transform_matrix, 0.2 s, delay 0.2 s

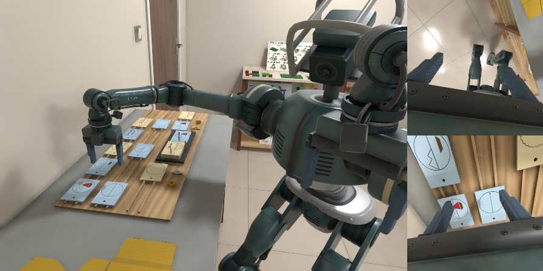R 501 -456 96, 0 2 -100, -71 71 1, 84. L 357 215 309, 0 0 -100, 0 -100 0, 110. Base. Camera 717 336 560, -55 -71 -43, -79 61 2
right matrix: -0.706 -0.708 -0.002 0.501 -0.708 0.706 0.016 -0.456 -0.010 0.013 -1.000 0.096; gripper: 0.084
left matrix: 1.000 0.001 0.001 0.357 0.001 -1.000 0.001 0.215 0.001 -0.001 -1.000 0.309; gripper: 0.110
base: 0.000 0.000 0.000

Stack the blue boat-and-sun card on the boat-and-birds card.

right matrix: -0.705 -0.709 0.007 0.589 -0.709 0.705 0.011 -0.450 -0.013 0.003 -1.000 0.076
left matrix: 1.000 0.001 0.000 0.357 0.001 -1.000 0.000 0.215 0.000 0.000 -1.000 0.309
